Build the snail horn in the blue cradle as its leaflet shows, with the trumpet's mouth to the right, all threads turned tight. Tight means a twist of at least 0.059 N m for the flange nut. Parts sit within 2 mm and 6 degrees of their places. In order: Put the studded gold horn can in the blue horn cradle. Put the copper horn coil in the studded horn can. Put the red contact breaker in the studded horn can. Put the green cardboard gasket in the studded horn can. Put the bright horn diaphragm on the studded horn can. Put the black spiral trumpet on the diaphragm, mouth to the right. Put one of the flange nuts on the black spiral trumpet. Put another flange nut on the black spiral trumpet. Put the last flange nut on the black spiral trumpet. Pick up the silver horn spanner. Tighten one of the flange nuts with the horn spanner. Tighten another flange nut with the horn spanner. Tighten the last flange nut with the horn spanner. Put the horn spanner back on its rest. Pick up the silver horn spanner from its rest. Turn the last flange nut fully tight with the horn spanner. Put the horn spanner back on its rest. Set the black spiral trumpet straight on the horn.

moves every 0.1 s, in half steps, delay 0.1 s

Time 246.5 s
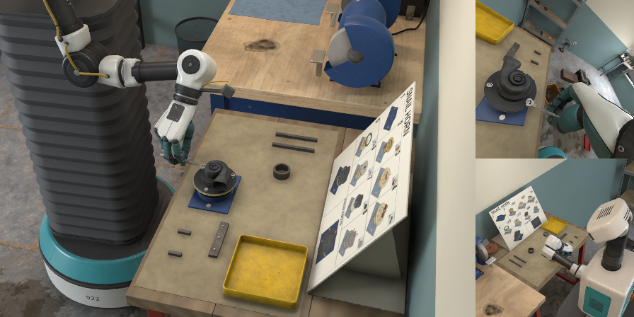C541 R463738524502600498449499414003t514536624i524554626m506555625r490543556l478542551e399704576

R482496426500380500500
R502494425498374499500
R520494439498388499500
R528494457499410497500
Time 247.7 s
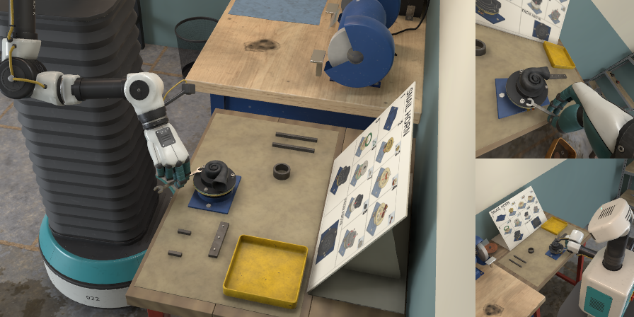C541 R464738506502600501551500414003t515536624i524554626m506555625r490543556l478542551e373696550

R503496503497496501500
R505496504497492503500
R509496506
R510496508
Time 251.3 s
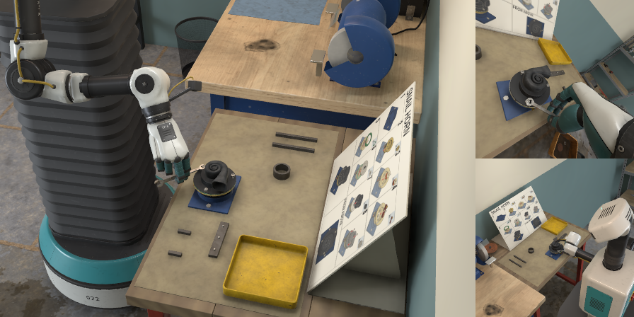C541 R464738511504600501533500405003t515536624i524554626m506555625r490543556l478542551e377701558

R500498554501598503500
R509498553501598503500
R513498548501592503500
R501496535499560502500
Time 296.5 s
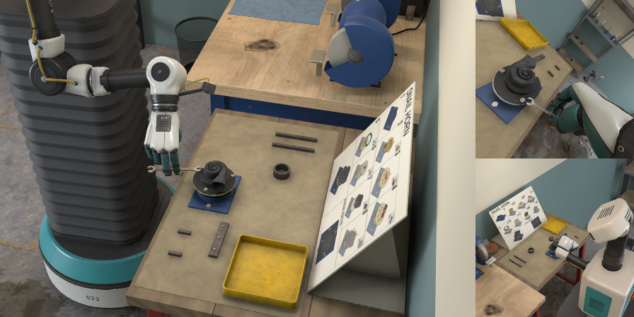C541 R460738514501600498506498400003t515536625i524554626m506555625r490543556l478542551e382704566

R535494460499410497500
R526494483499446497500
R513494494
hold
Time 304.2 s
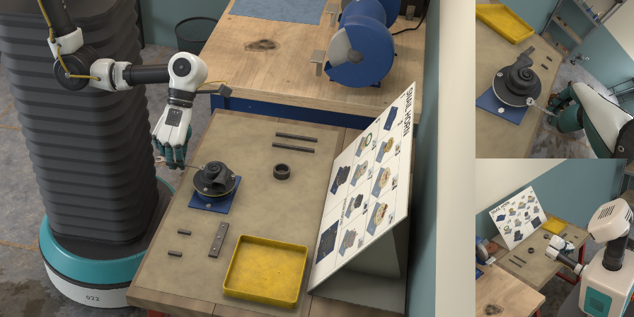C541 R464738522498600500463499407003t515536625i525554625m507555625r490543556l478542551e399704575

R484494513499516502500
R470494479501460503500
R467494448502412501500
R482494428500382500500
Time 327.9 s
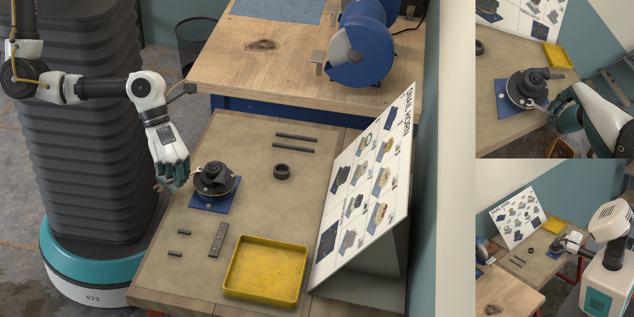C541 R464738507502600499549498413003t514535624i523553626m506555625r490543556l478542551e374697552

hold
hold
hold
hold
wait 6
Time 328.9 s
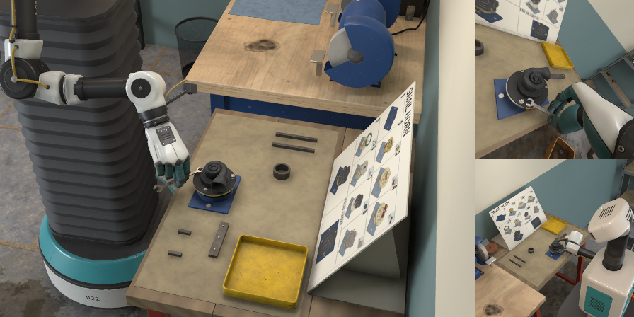C541 R464738507502600499549498413003t514535624i523553626m506555625r490543556l478542551e374697552

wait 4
R504500506499498502500
R509504510499496502500
R514504514
R512500518499506502500
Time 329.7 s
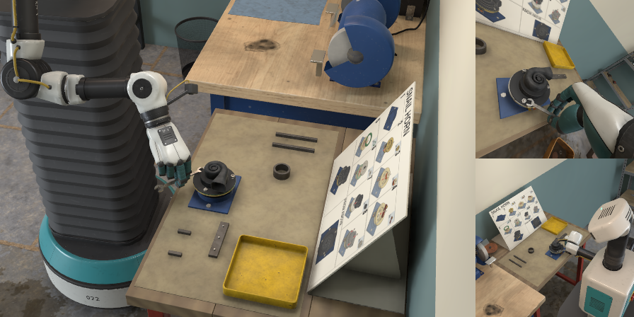C541 R465738508501600498550498413003t514535624i523553626m506555625r490543556l478542551e374698553

R498496527499540502500
R486498540502576501500
R484498552500602500500
R491498559500610500500
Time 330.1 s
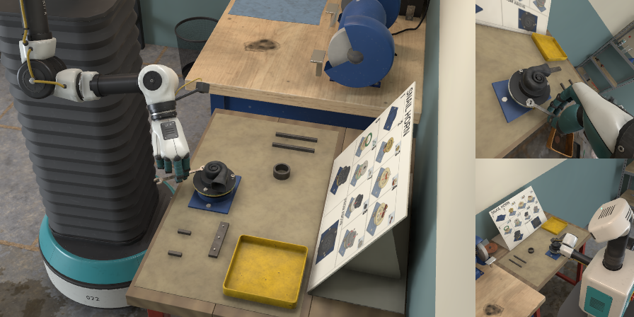C541 R464739513500600499522499402003t514535624i523553626m506555625r490543556l478542551e381702561

R504496560499610502500i499495498m500496499
R511496554499602502500
R511496537499570502500
hold
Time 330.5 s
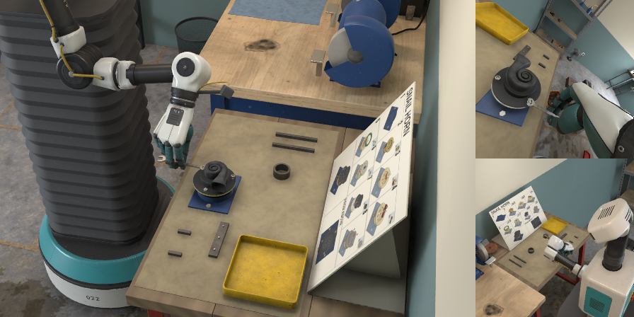C541 R465739524499600498452498412003t514536624i523553626m506555626r490543556l478542551e404703577

R500496504500508500500
hold
R497496501
hold
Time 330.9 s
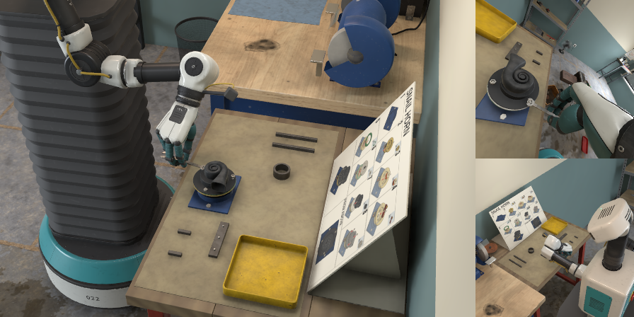C541 R465739524499600499449498414003t514536624i523553626m506555626r490543556l478542551e405703577

R497496501
R487494501500496500500
R476492495500482500500
R469492470500444500500
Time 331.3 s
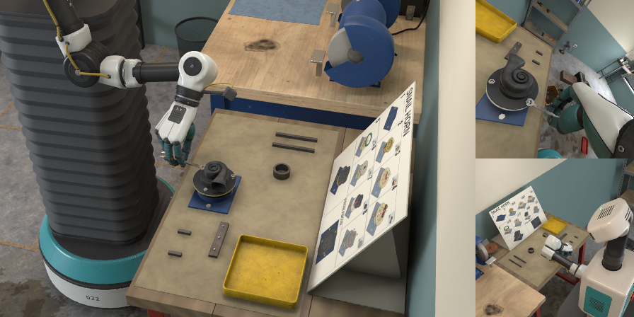C541 R464738524499600499450498413003t515536624i523553626m506555626r490543556l478542551e404703577

R476492443500404500500
R491494425500378500500
R510494426498376499500
R526494441498390499500
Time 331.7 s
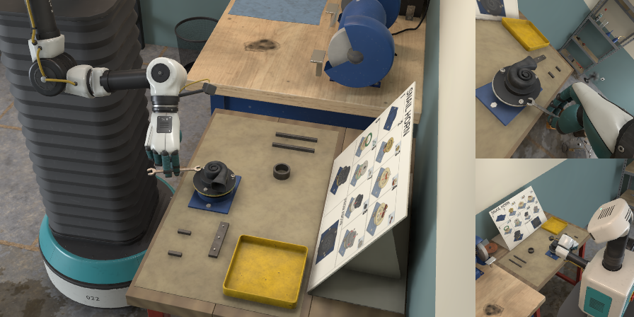C541 R460738513499600499509499400003t515536624i523553626m506555626r490543556l478542551e386704567

R531494461499414497500
R525494482501450498500
R512496496501480498500
hold
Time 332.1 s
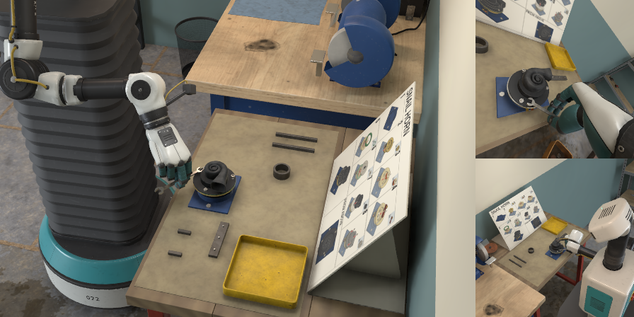C541 R465738506500600499555499416003t515536624i523553626m506555626r490543556l478542551e374697551

hold
Rm500495497
hold
hold
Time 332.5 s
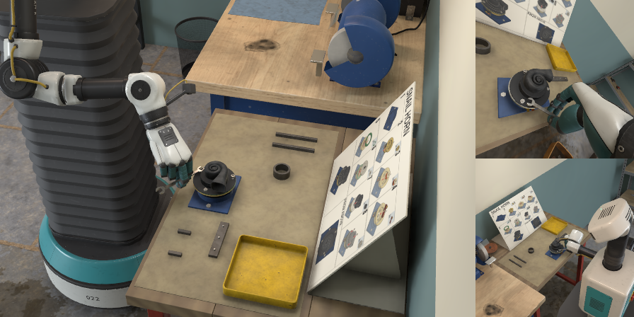C541 R465737506501600499555498417003t515535624i523553626m506554625r490543556l478542551e374696550

R500498504497500503500
R501500507494502504500
R504502510
R509504510
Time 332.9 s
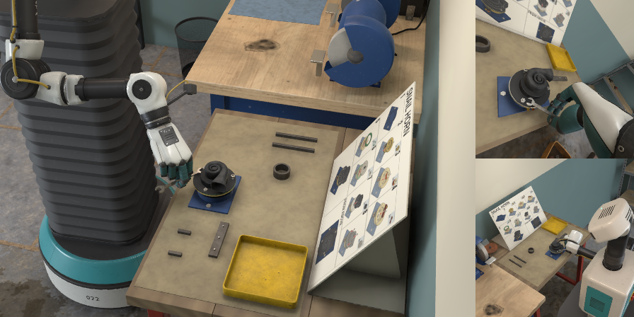C541 R465738506499600497555498416003t515535624i523553626m506554625r490543556l478542551e374697552

R510502513
R508500516500506500500
R497498529500540500500
R486498544500578500500
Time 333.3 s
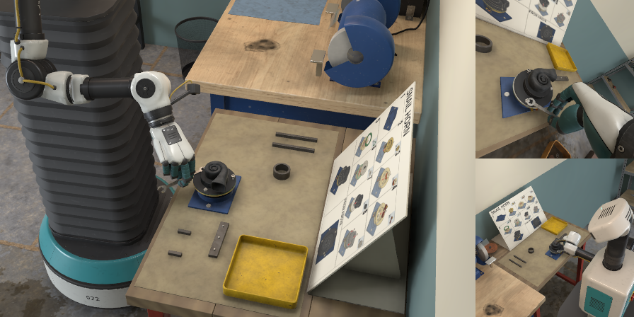C541 R466739509499600496548497412003t514536624i523553626m506554625r490543556l478542551e378700557

R486498557500606500500
R494496562500614500500
R508496561500614500500
R516496556500608500500
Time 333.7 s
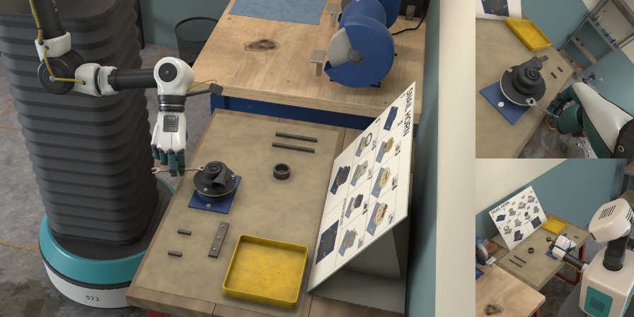C541 R463739518497600498489498401003t514536624i523553626m506554625r490543556l478542551e390705570

R515496538499574502500
hold
R503496503
hold
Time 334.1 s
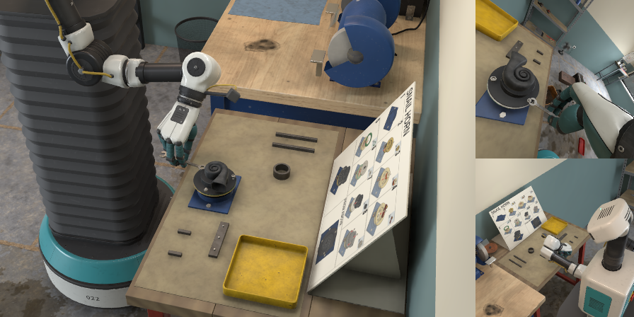C541 R465739524496600499450497413003t514536624i523553626m506554625r490543556l478542551e406703577

hold
R491494501501496498500
R480492496501486498500
R473492472500448500500
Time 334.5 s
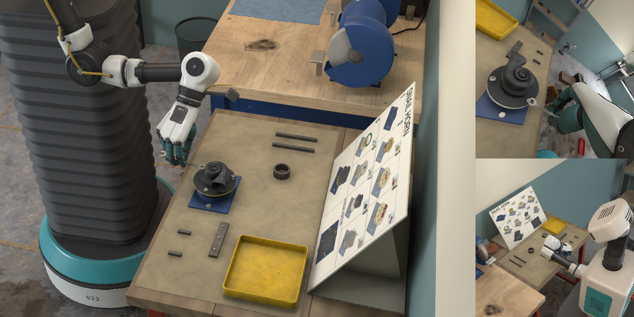C541 R464738524496600499451497413003t514536624i523553626m506554625r490543556l478542551e406703577

R475492445500406500500
R489494426500380500500
R507494425498376499500
R523494438498388499500
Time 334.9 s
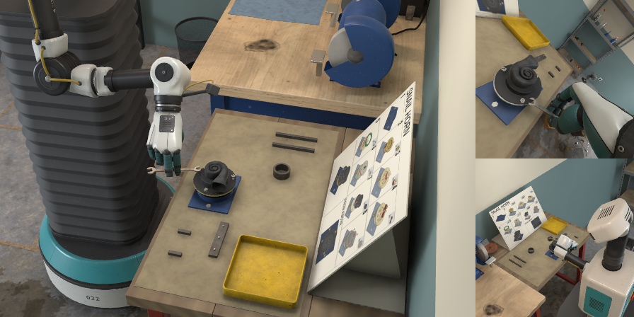C541 R461738514497600498508498400003t514536624i523553626m506554625r490543556l478542551e388704568

R530494458498410499500
R525494480501446498500
R513496494501476498500
hold
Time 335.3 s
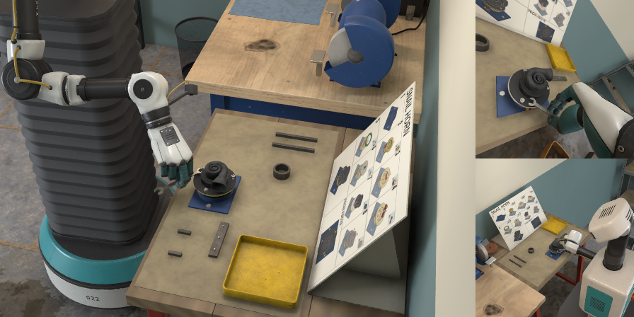C541 R465738506498600496556498417003t514536624i523553626m506554625r490543556l478542551e375698552

hold
hold
R491496511500522500500
R483496521499542502500
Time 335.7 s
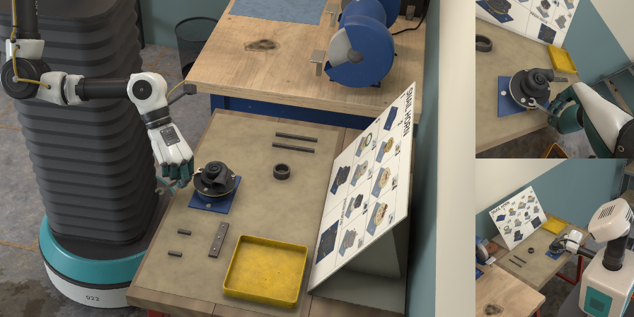C541 R465738506499600496557498418003t514536624i523553626m506554625r490543556l478542551e375697551

R483496536499558502500
R489496539499558502500
R497498529499540502500
R499498513
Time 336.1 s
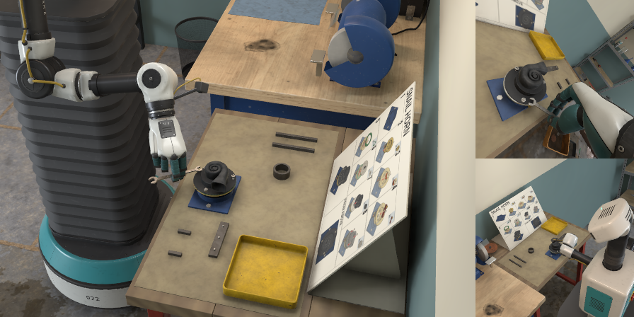C541 R462737512497600497525498403003t514536624i523553626m506554625r490543556l478542551e380702561

R500498504499504502500t503510497
hold
hold
hold
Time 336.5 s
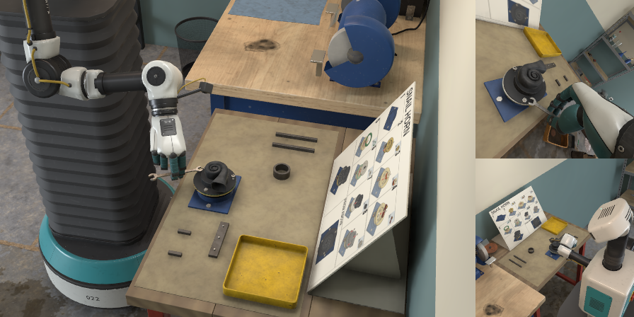C541 R462738512496600497521498402003t515535624i523553626m506554625r490543556l478542551e383703564

R507500505500498500500
R510504506
R515504510501498498500
R514502514501506498500
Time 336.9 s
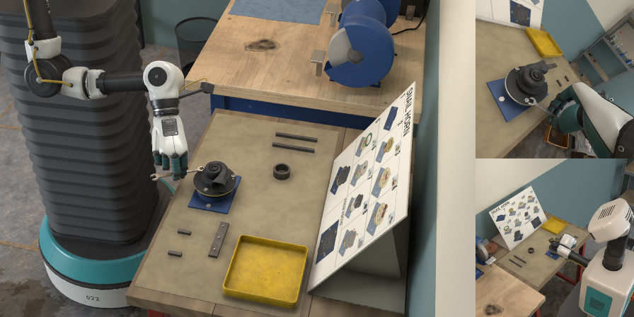C541 R463738513496600497522498402003t515535624i523553626m506554625r490543556l478542551e384703564

R507498526500540500500
R499498540500576500500
R505498552500600500500
R511496552500602500500
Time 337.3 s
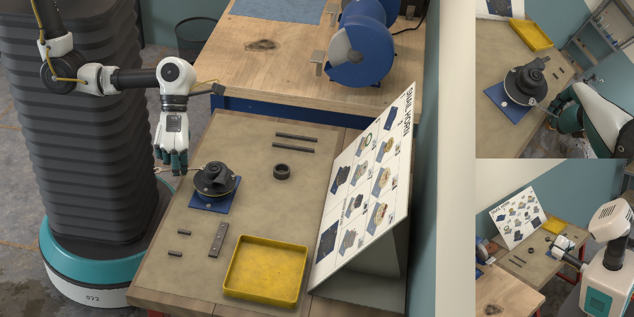C541 R464739518497600498492498400003t515535624i523553626m506554625r490543556l478542551e392705571

R511496537499572502500
R506496517
hold
hold
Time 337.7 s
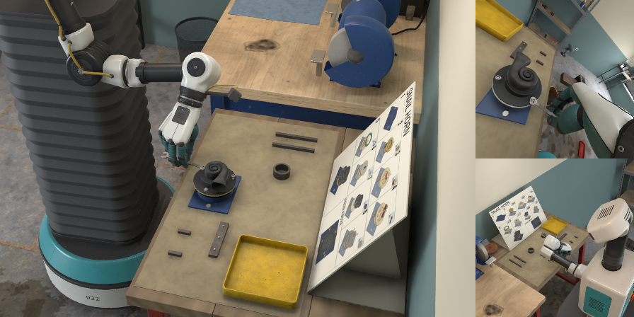C541 R466739524495600500454498411003t515535624i523554626m506554625r490543556l478542551e406703577

hold
R488494502500498500500
R477492497500486500500
R471492475500448500500
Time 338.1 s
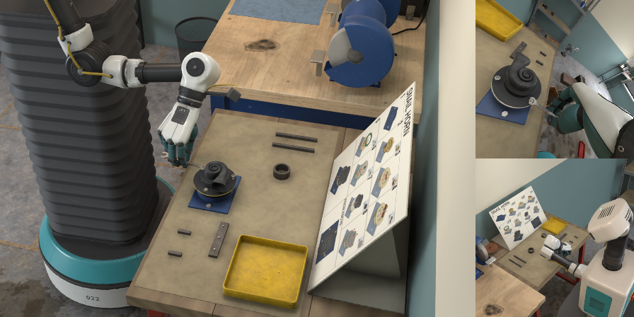C541 R464738524496600500456498410003t515535624i523553626m506554625r490543556l478542551e404703577

R474492446500406500500
R490492429500378500500
R506494427500374500500
R523494443498388499500
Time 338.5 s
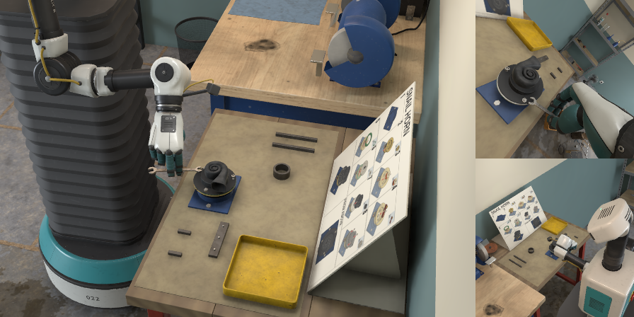C541 R461738514496600498512498401003t515535624i523554626m506554625r490543556l478542551e388704568

R529494460499410497500
R525494482499446497500
R513496494501476498500
hold
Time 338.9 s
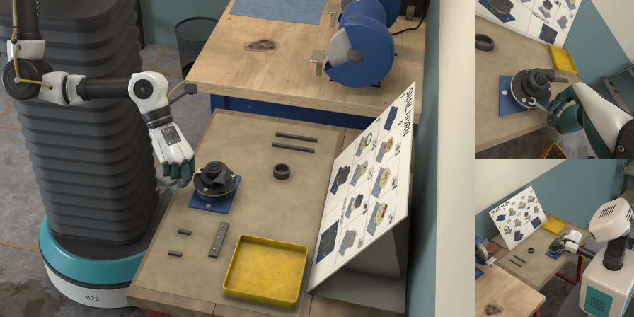C541 R466738506498600496560498420003t515535624i523553626m506554625r490543556l478542551e375697552

hold
hold
Rt501510497
hold
hold
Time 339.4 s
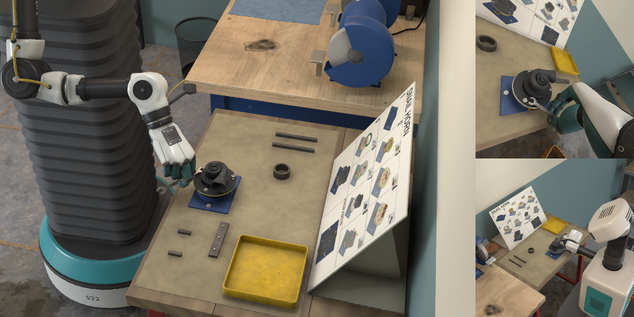C541 R466738506498600496560498420003t515535624i523553626m506554625r490543556l478542551e375697551

hold
R500498504
R501500507
R504502510
R507502514
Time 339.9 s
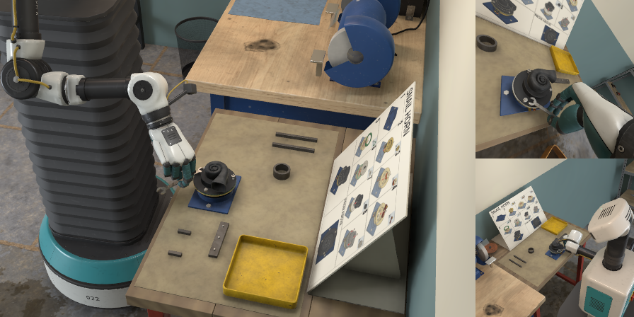C541 R466738507498600496560498420003t515535624i523553626m506554625r490543556l478542551e375697552

R508500516500502500500
R500498522500528500500
R490498530500560500500
R484498541500584500500
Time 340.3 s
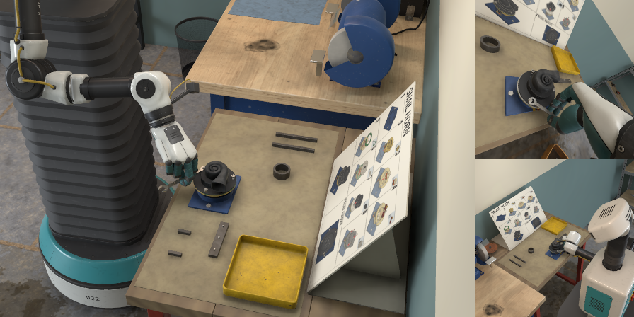C541 R467739509498600496556498417003t515535624i523554626m506554625r490543556l478542551e377699555

R486498546499590502500
R494496547499592502500
R500496548499592502500
R509496547500592500500
